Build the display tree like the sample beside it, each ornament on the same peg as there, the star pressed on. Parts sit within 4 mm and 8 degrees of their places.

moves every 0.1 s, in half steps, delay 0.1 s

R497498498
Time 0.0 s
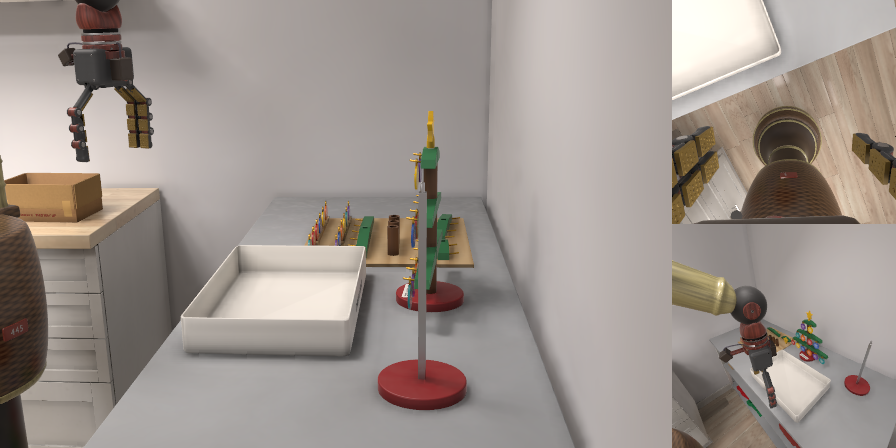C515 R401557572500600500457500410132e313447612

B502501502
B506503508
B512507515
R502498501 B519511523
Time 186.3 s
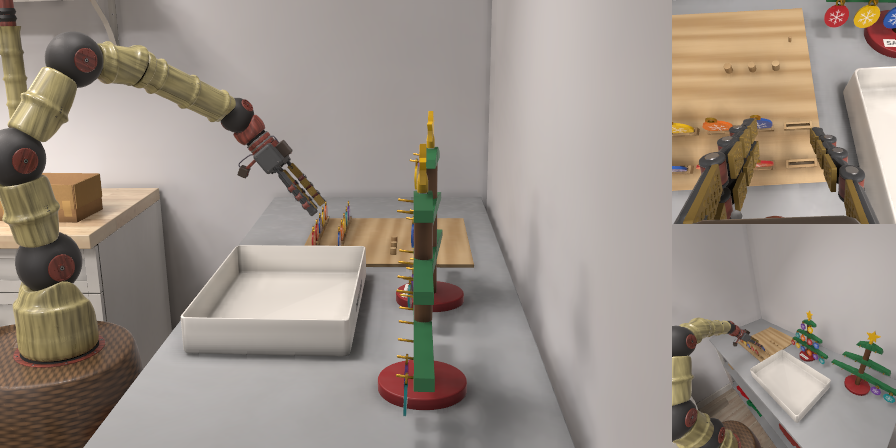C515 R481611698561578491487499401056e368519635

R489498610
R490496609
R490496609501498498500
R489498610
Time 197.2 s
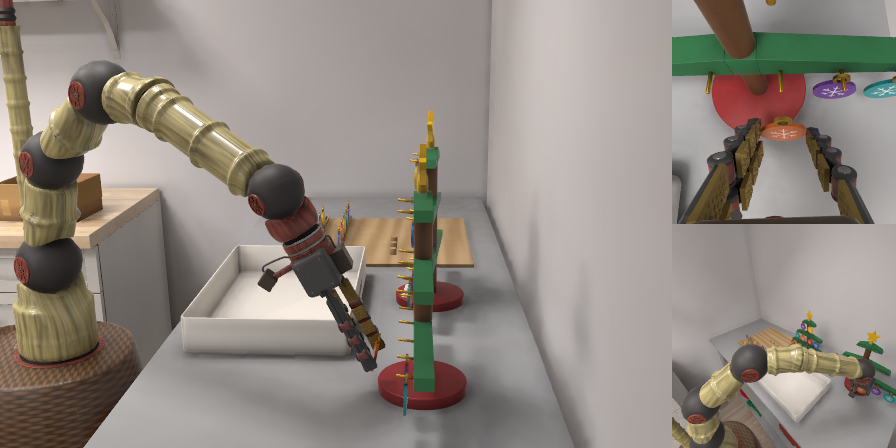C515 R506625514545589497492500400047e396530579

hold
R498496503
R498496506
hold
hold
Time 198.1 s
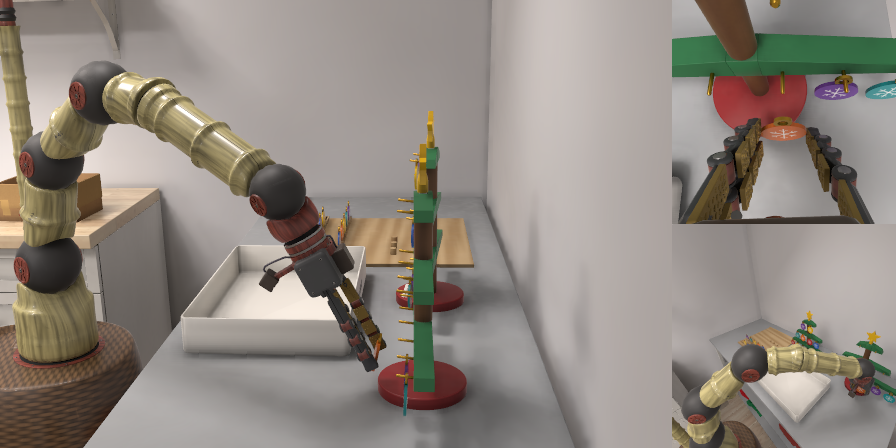C515 R507625515545589497492500400047e396530579

R526496498498502499500
R526496498
R522498500
R518496498
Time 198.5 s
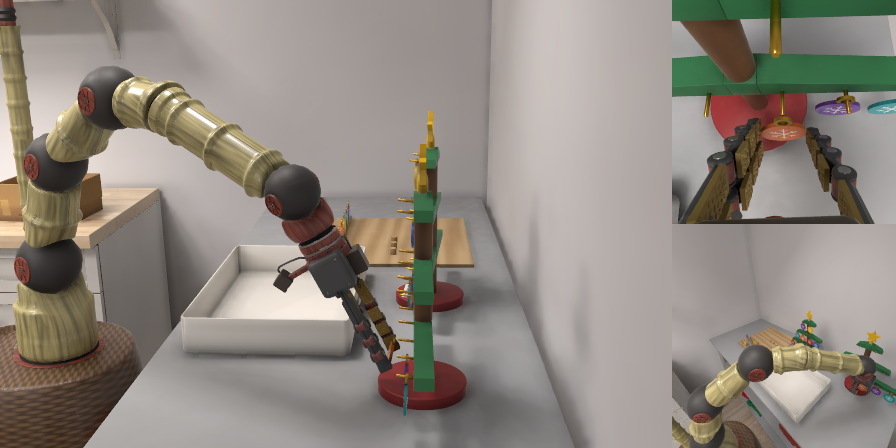C515 R513626514545589496491500400047e400533577

R516496498
R512500501
R509500501
hold
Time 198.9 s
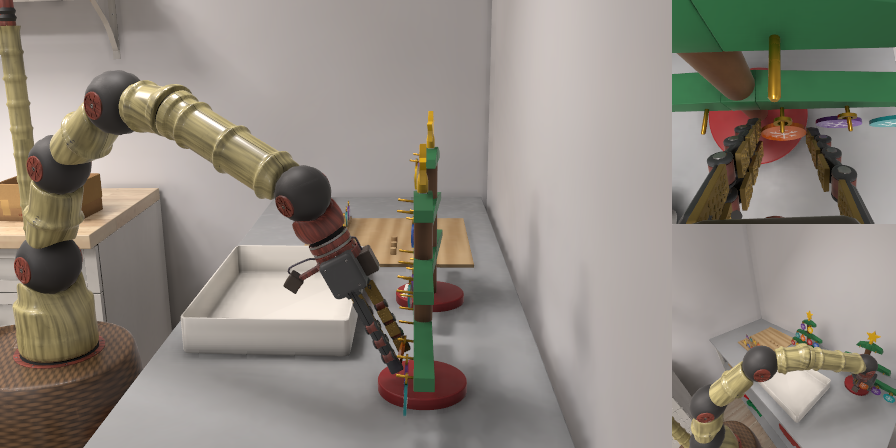C515 R516626514546589496491500400047e403534576

hold
hold
hold
hold
R499498502501500498510
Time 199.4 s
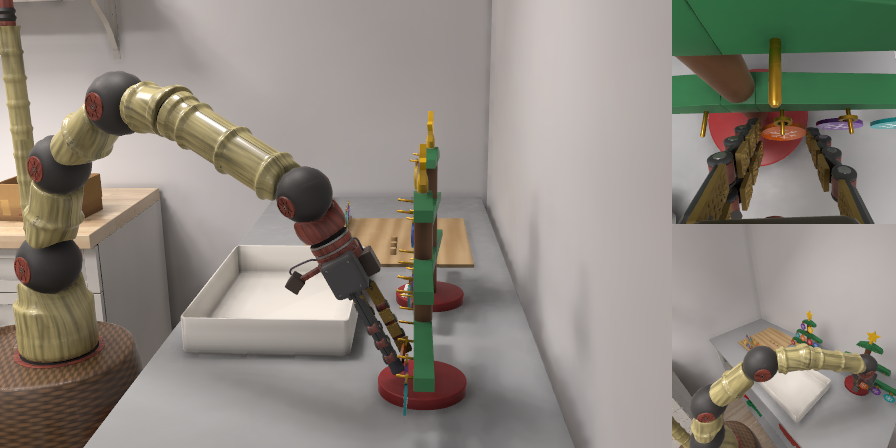C515 R516626514546589496491500400047e403535576

R499498502501500498506
hold
hold
hold
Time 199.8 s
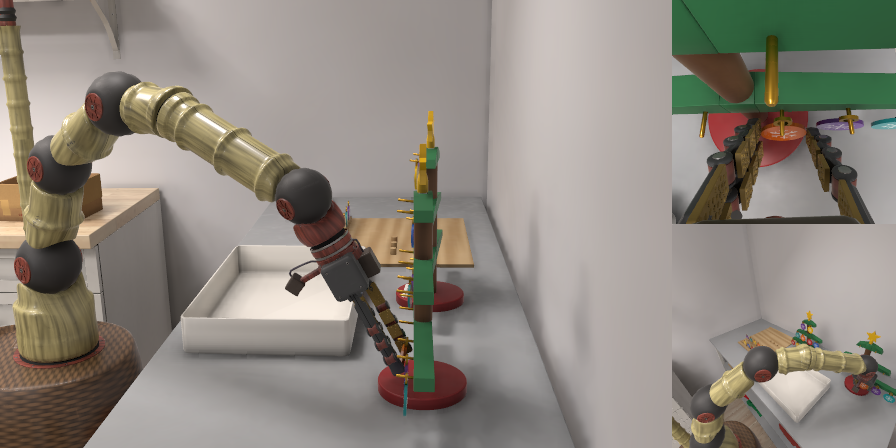C515 R517626514546589496491500400049e403535576

hold
hold
hold
R497494501
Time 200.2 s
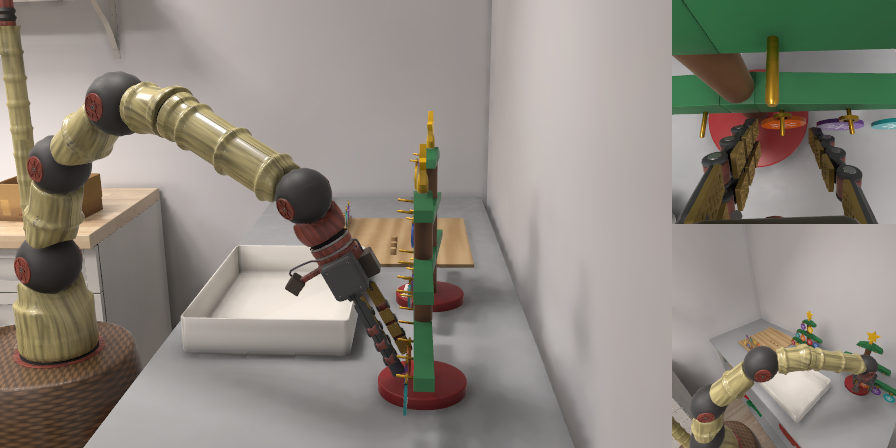C515 R517626514546589496491500400053e403535576

R493486503
R488478504
R479468503
R471462504
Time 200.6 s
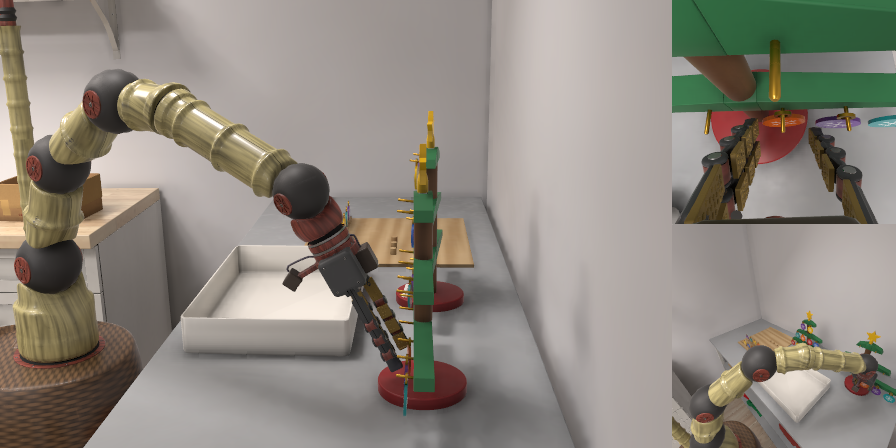C515 R515624514546589496491500400053e402534577

R456454509
R442452519500500500503
R436452539
R440458561
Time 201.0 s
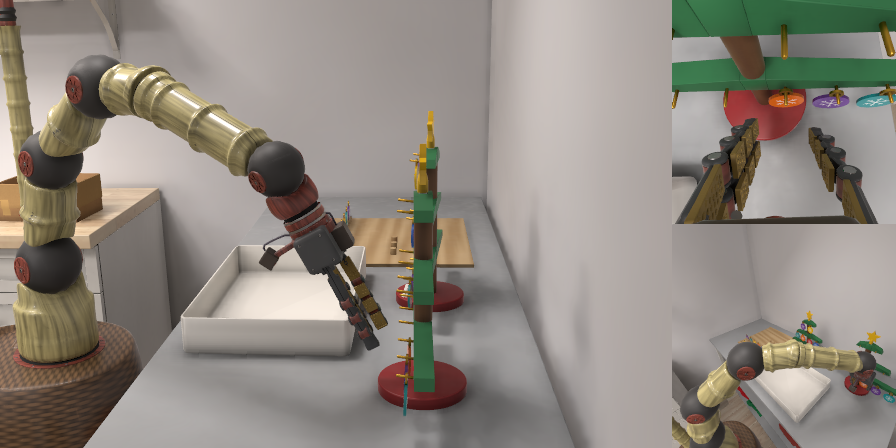C515 R506615516547588496491500400053e394528581

R457472587498500499500
R472486604499500497500
R481496612
R482496613501500498500
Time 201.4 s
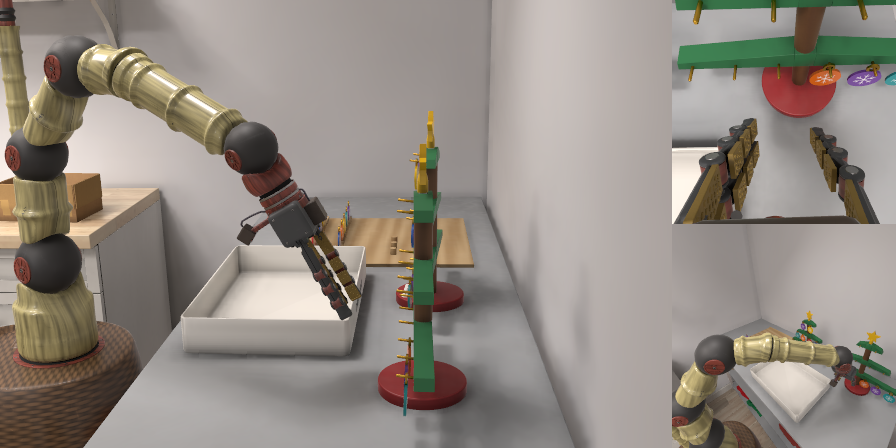C515 R497611535548587495491499400056e382520593

R484496614501500498500
R484496614501500496500
R484496614
R482498613502500497500
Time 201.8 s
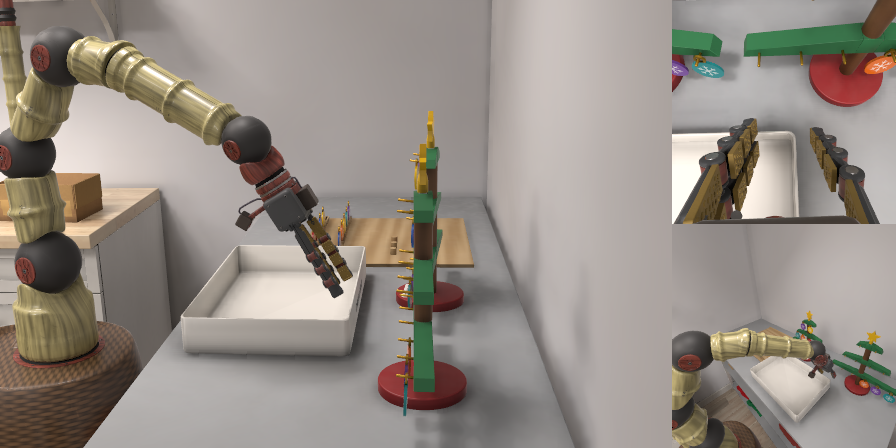C515 R494611559550586494490499401056e372516604

R485496613
R484496614502498497500
R484496614501498496500
R485496613
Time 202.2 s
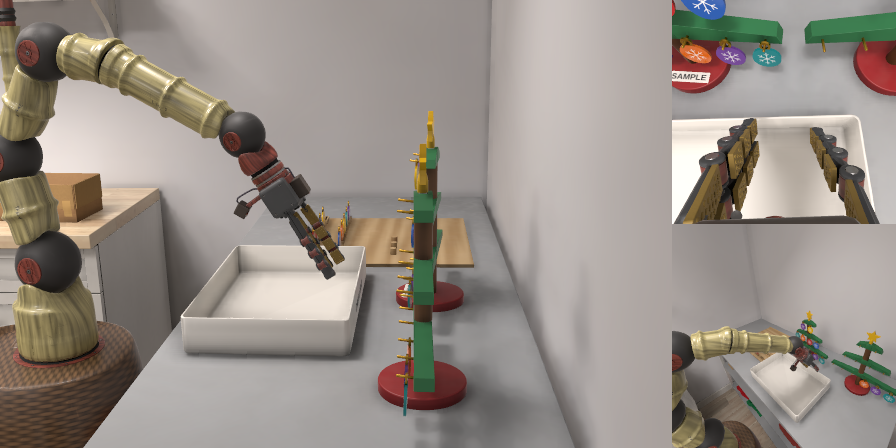C515 R491611583552585494490500401056e362514612

R485498613501500498500
R485498613502500497500
R483498611
R483496611502498497500
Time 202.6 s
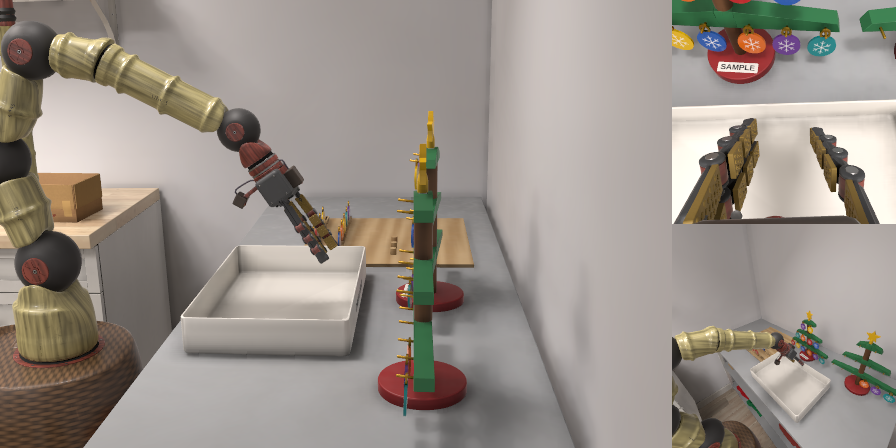C515 R488611607554584494489499401056e354513616

R485498613502498497500
R485498613501500496500
R485498613
R486496611502498497500
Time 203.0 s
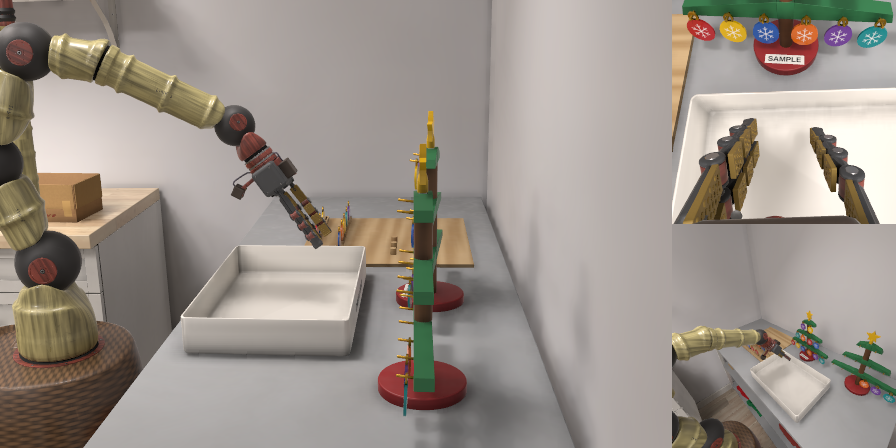C515 R485611631557582493489499401056e351514616

R486496611502498497500
R484498610502500497500
R483498611502500497500
R484500610
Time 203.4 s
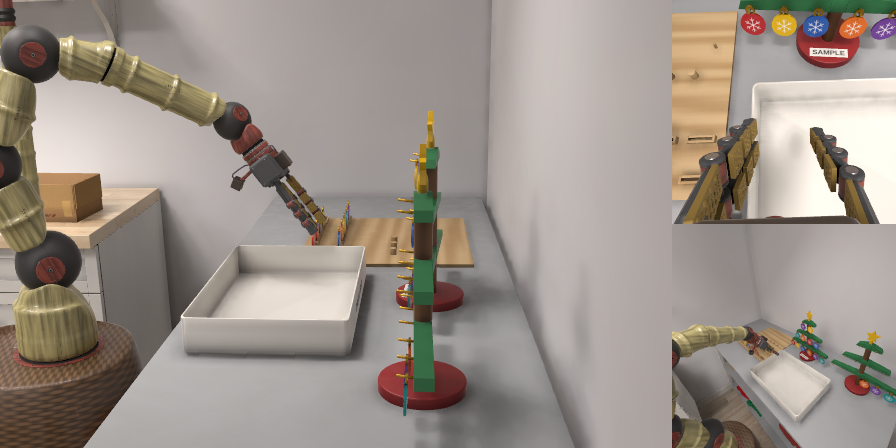C515 R482611654559581493489499401056e353515618

R486496611502498497500
R486498611502498497500
R484498610502500497500
R484498610502500497500
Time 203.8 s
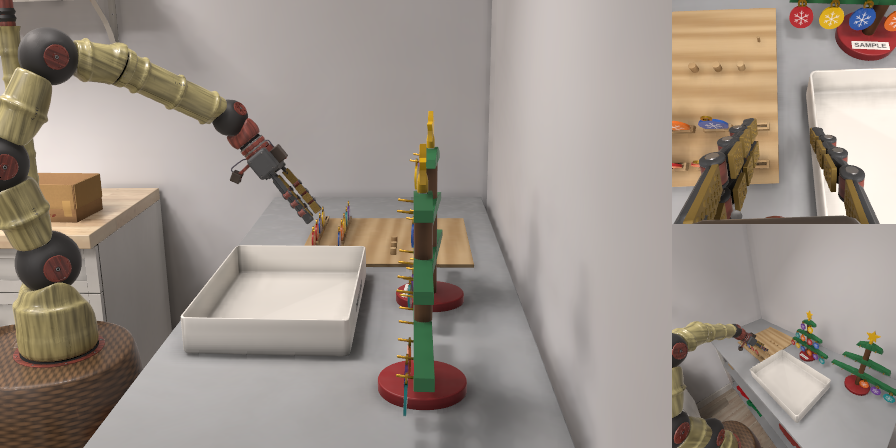C515 R479611678560579493489499401056e359516623

R484498610
R484498610501498496500
R484500610
R484504610
